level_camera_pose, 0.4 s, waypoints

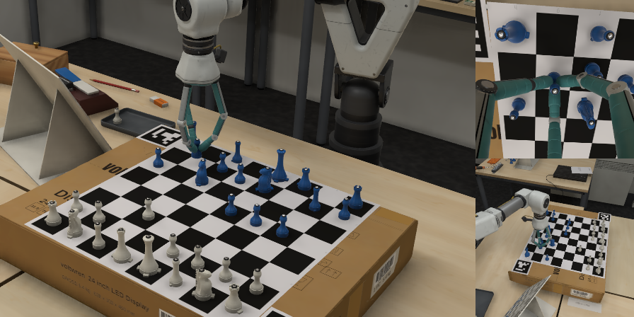R -56 669 1335, 0 100 0, 47 0 -88, 5, tips 0 -10 199, 8 4 199, -7 4 199. Base. Camera 815, 2 46 89, 100 -4 0
R486667584500600500547500412005t500500500i500500500m500500500 B500500500

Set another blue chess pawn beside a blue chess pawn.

R480668575500600500547500412000t500503499i496498498m505498498
